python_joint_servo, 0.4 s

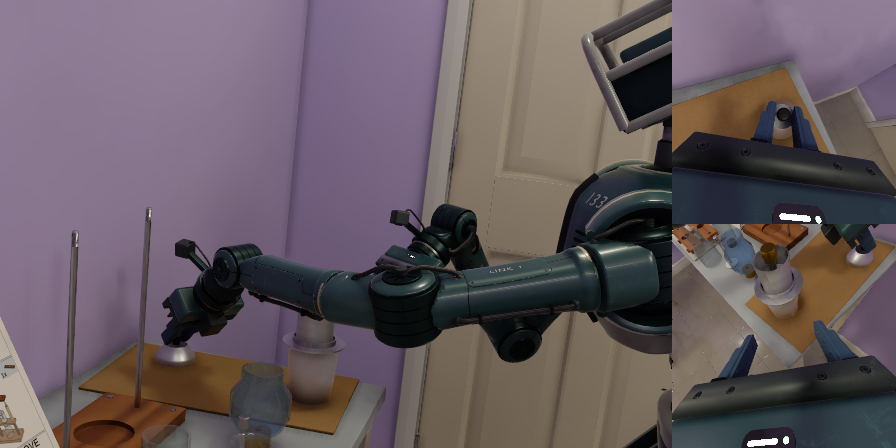R joints 30 5 -37 123 -148 90 2, 424 57 122, 43 63 -64, 83 -56 0, 80. L joints 74 21 -76 52 -105 43 -3, 729 118 49, 59 -36 -72, -52 -85 0, 22. Torso joints 262. Base. Camera 176 1342 515, 24 -95 -19, -96 -26 10
right.servo_j([0.520, 0.088, -0.642, 2.147, -2.586, 1.575, 0.028])
right.gripper.move(0.080)
left.servo_j([1.284, 0.373, -1.318, 0.914, -1.834, 0.752, -0.047])
left.gripper.move(0.022)
torso.move(0.262)
base.move(0.000, 0.000, 0.000)

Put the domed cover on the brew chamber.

left.servo_j([1.289, 0.386, -1.321, 0.940, -1.843, 0.759, -0.027])
left.gripper.move(0.010)
